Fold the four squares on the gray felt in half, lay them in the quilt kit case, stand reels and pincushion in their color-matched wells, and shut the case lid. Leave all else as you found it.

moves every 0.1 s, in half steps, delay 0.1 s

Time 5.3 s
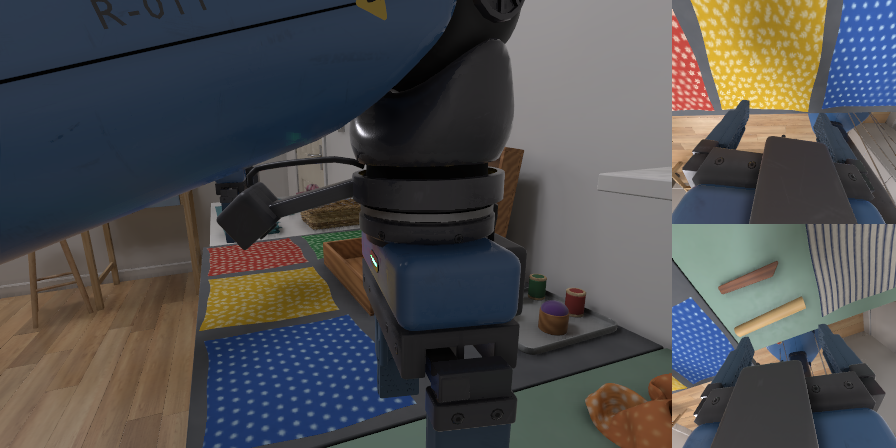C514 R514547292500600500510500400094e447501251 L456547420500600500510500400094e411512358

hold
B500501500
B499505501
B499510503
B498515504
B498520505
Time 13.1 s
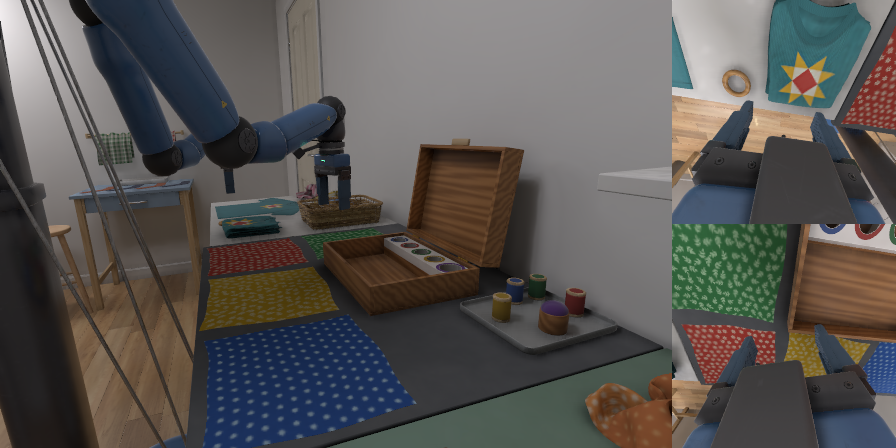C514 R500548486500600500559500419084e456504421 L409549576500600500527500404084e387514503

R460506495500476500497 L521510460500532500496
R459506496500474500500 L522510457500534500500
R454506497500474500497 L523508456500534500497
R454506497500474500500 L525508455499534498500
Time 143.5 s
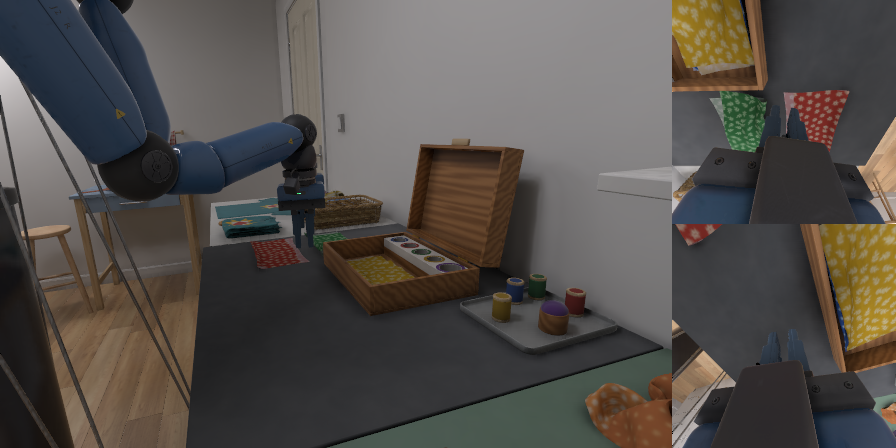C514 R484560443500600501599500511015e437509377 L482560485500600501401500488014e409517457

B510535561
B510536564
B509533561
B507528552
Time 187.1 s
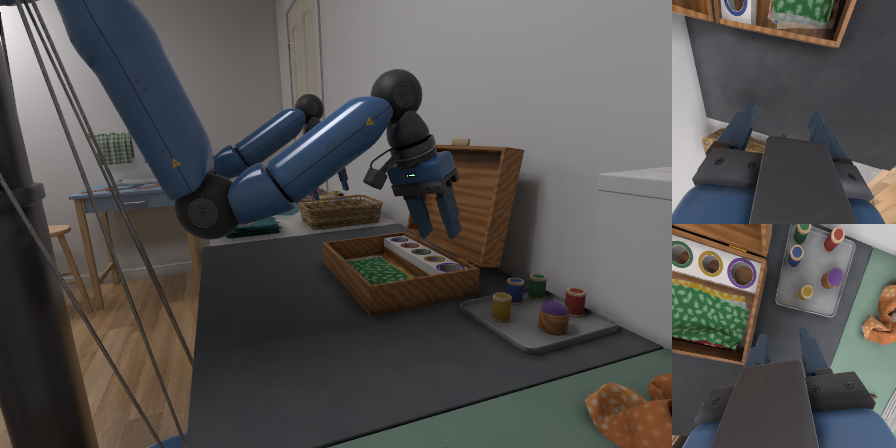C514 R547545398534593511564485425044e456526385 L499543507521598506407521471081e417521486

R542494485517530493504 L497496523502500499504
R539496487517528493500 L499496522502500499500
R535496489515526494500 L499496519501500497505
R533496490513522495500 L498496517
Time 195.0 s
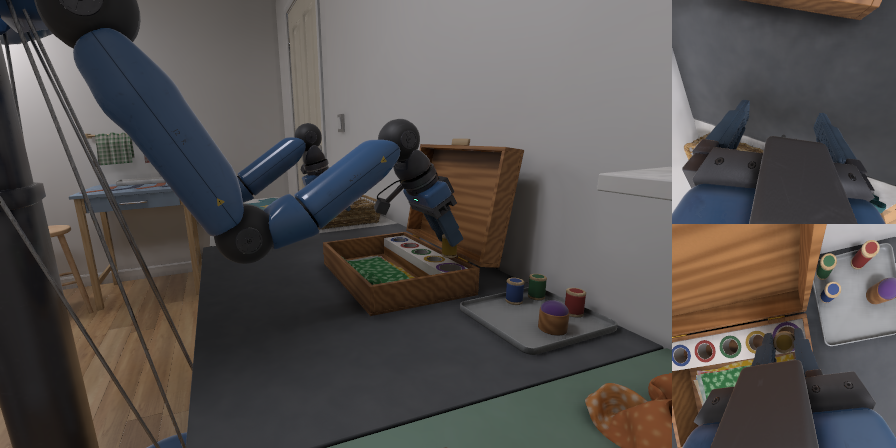C514 R560557432548587514530500404029e465540397 L499561516523597507407524471094e417540490

R488508544
R490508534
R492510523
R496512516
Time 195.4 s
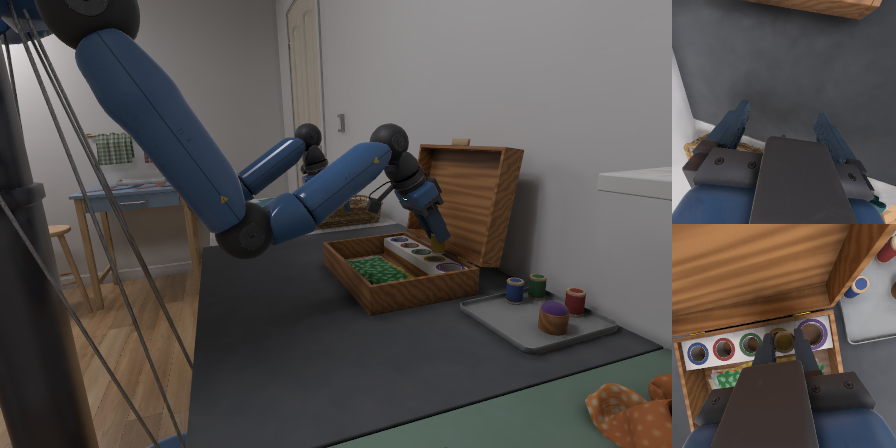C514 R557559442548587514530500404029e464540400 L499561516523597507407524471094e417540490

R497512511
R499510505
R499508503
hold
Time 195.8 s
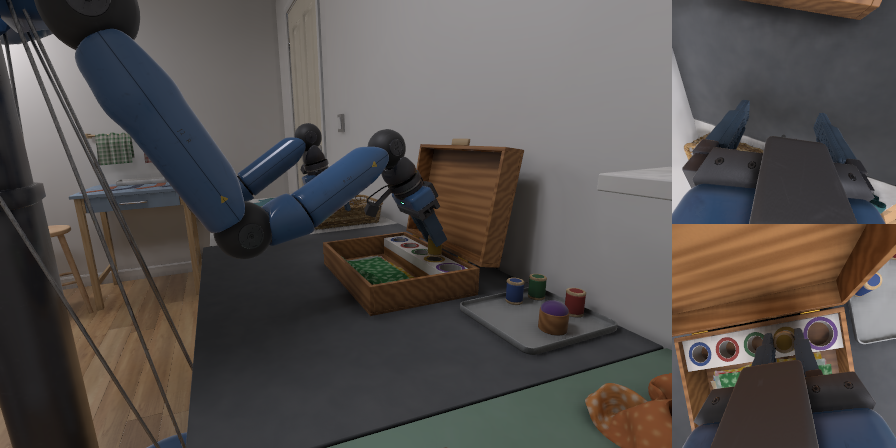C514 R557562445548587515530500404029e463540401 L499561516523597507407524471094e417540490

hold
hold
R500502500
R500506500
R498510501
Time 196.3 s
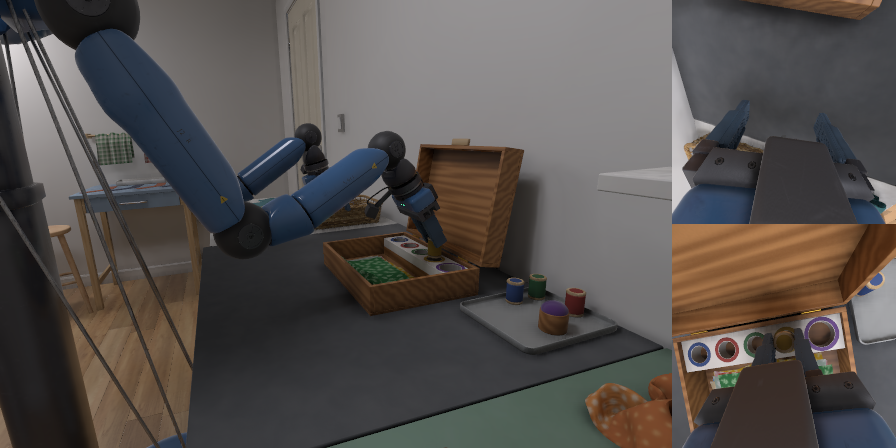C514 R557562445548587515530500405029e463540401 L499561516523597507407524471094e417540490

R498510501
R500508500
R500506500
R500504500
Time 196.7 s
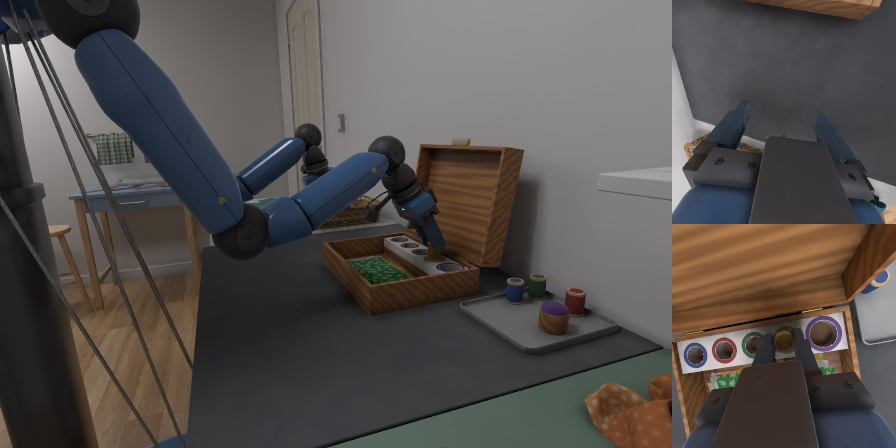C514 R557565445548587515530500405029e462540401 L499561516523597507407524471094e417540490

hold
hold
R499502498
R499506498
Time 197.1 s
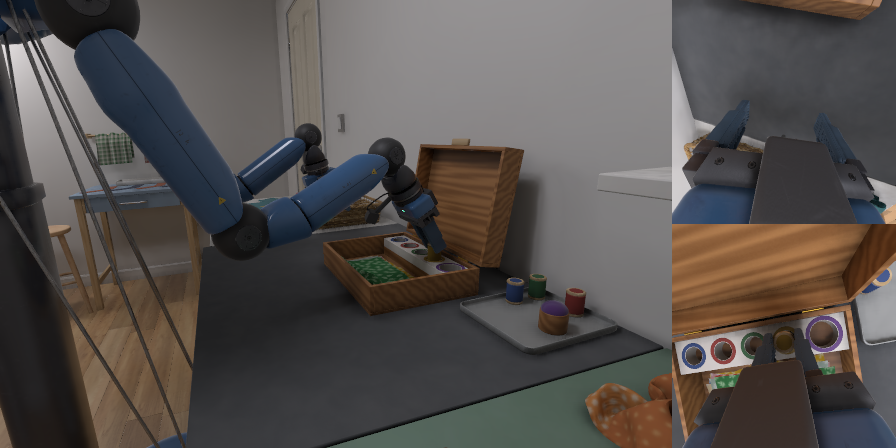C514 R557565445548587515530500405029e462541401 L499561516523597507407524471094e417540490

R500510500
R500512500
R498512501
R500510500
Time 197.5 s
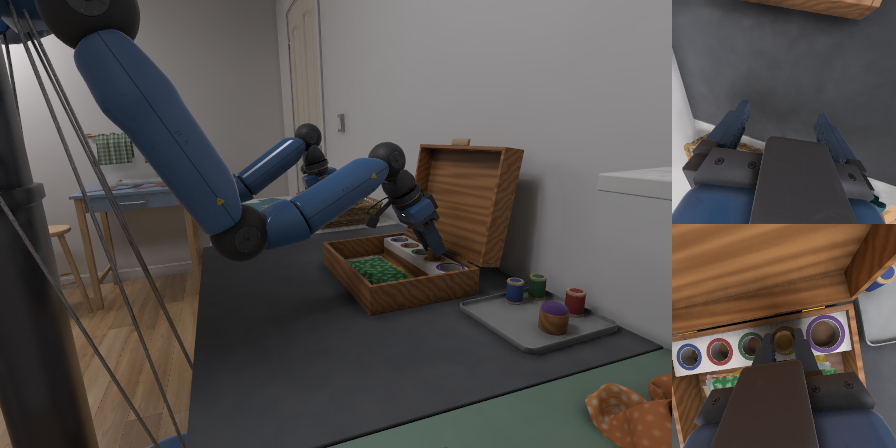C514 R557568445548587515530500405029e462541400 L499561516523597507407524471094e417540490

R500508500
R499506498
hold
hold
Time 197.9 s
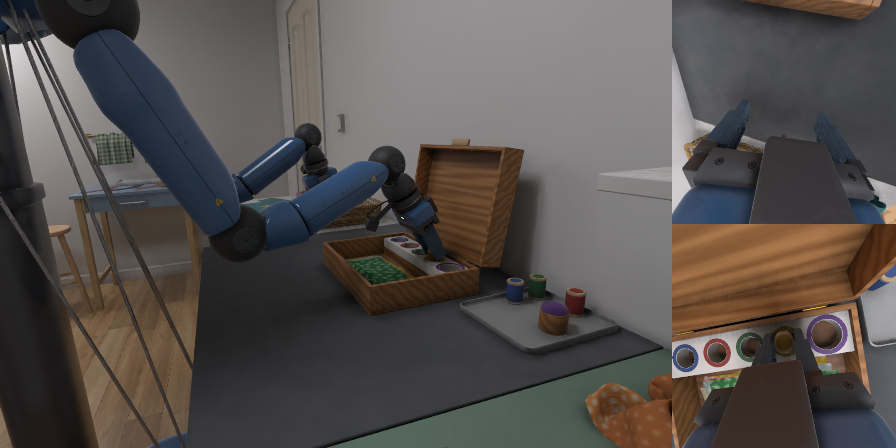C514 R557569445548587515530500405029e461541400 L499561516523597507407524471094e417540490

R500504500500500500515
hold
hold
R500500500
hold
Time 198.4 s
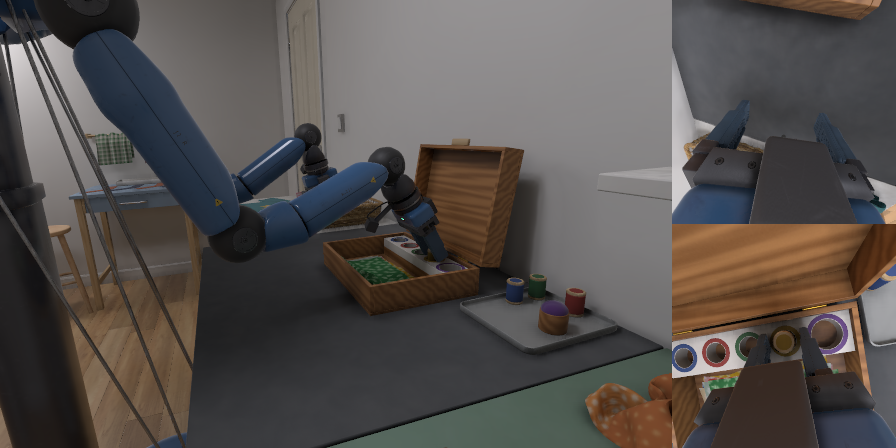C514 R557570445548587515530500405044e461541400 L499561516523597507407524471094e417540490

hold
hold
hold
R496490498
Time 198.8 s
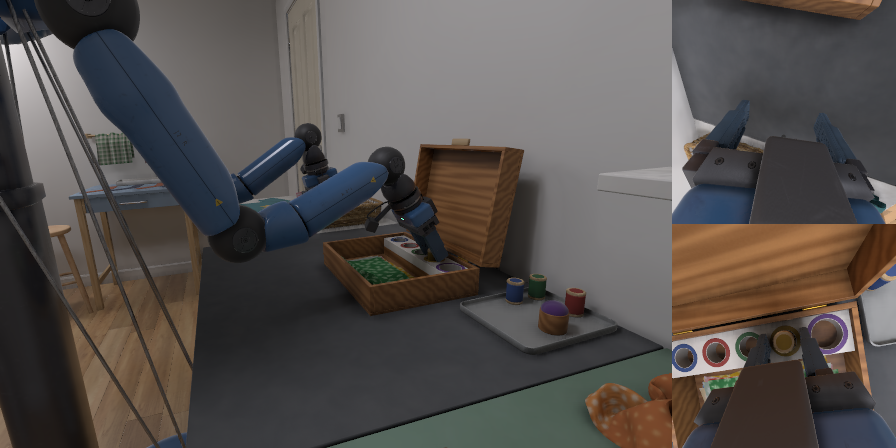C514 R557570445548587515530500405044e461541400 L499561516523597507407524471094e417540490

R494478497
R491472496
R489468497
R491470496
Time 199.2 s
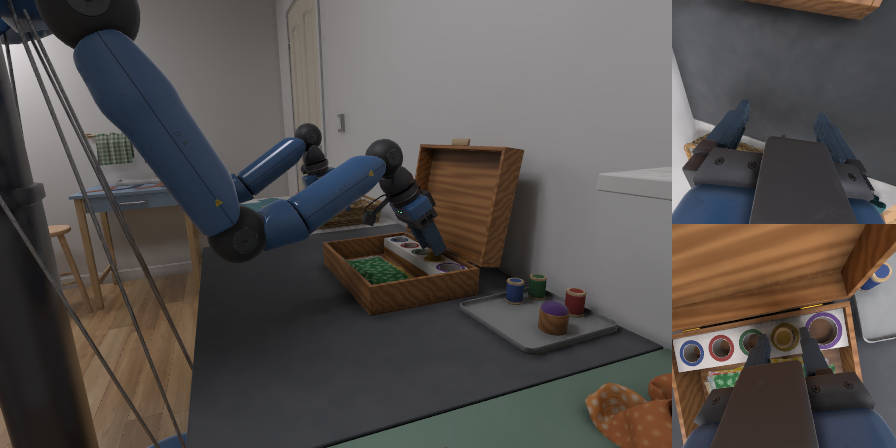C514 R555565445548587515530500405044e461541400 L499561516523597507407524471094e417540490

R494476494
R499482487500496500500
R505484476502494499500
R510488462501490497500
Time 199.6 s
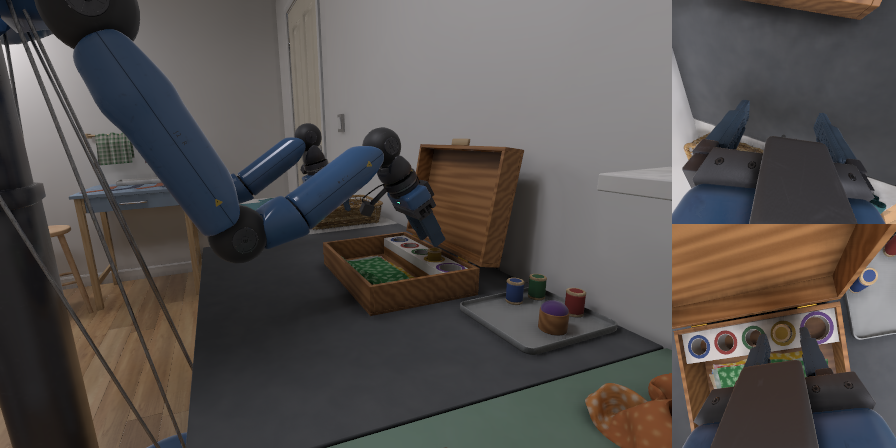C514 R554560442548586516532500405044e461541400 L499561516523597507407524471094e417540490

R515488450501486495500
R519490441503484494500
R520492438501484495500
R518496439501484495500
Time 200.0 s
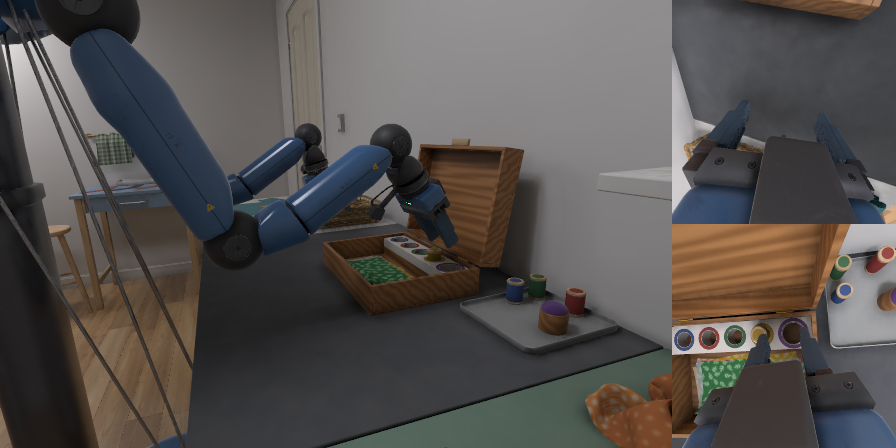C514 R558558431549584523541500409044e461542394 L499561516523597507407524471094e417540490

R518496443502484496500
R520498447501484497500
R523502448501484497500
R526506448501484497500
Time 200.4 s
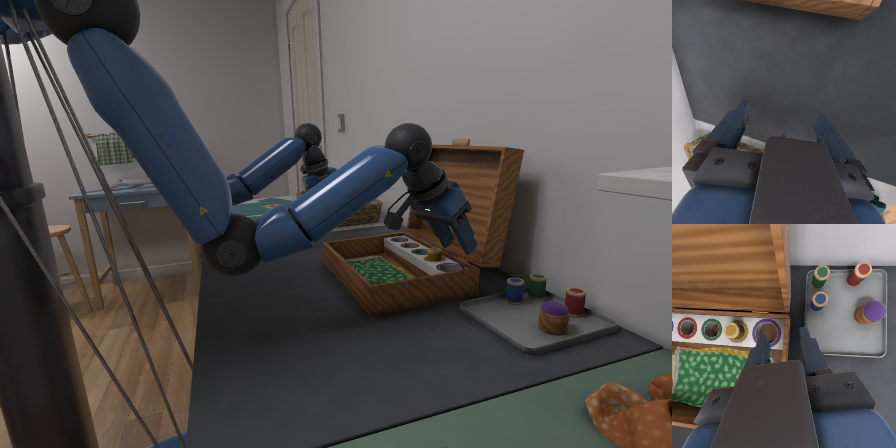C514 R562557418548583530553500415044e462543388 L499561516523597507407524471094e417540490

R528508449502484496500
R531510454502484496500
R531512461502486496500
R528512472502488499500
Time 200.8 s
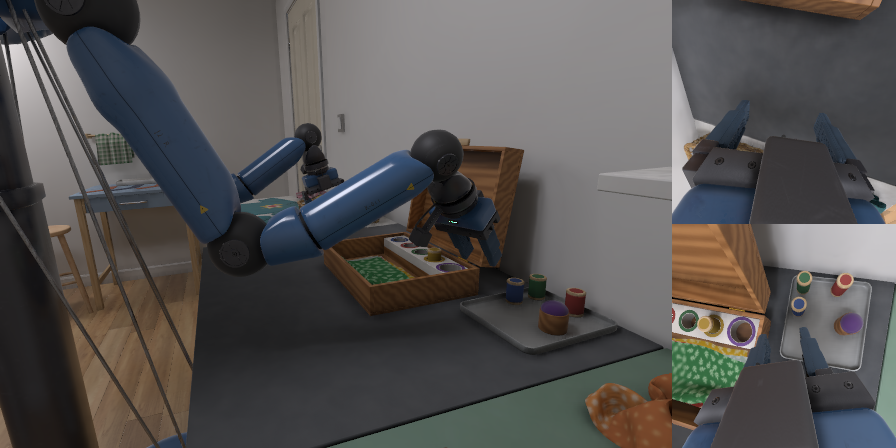C514 R569559408546581537563500422044e466541383 L499561516523597507407524471094e417540490

R526512485502490499500
R525514499501492497500
R526516508501494497500
R529518513501494497500
